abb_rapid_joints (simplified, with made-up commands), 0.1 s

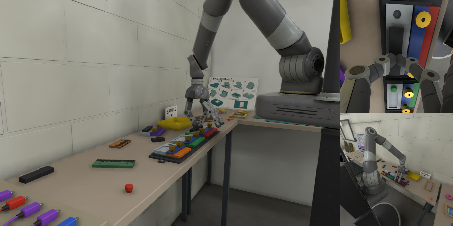R joints -66 45 -66 128 43 57 113, 459 69 863, -2 -1 -100, -98 -21 2, 0, tips 0 -12 176, 30 112 167, 0 7 178, -30 113 166. Torso joints 738. Base. Camera -129 963 1085, 64 -75 -17, -76 -65 1
MoveAbsJ [-66.2,45.2,-66.3,128.3,43.1,57.5,112.7], v10, fine, tool0;
g_MoveTo 0.0;
Set_thumb [0.0,-12.1,175.8];
Set_index [30.3,112.2,167.3];
Set_middle [0.0,7.4,178.3];
Set_ring [-30.3,112.5,166.3];
Set_torso [737.7];
Set_base [0.0,0.0,0.0];

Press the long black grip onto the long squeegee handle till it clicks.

MoveAbsJ [-65.7,45.7,-65.6,128.3,43.9,57.1,112.3], v30, fine, tool0;
g_MoveTo 0.5;
Set_thumb [0.0,-9.9,174.7];
Set_index [30.3,117.2,163.1];
Set_middle [0.0,2.2,175.9];
Set_ring [-30.3,110.6,168.0];
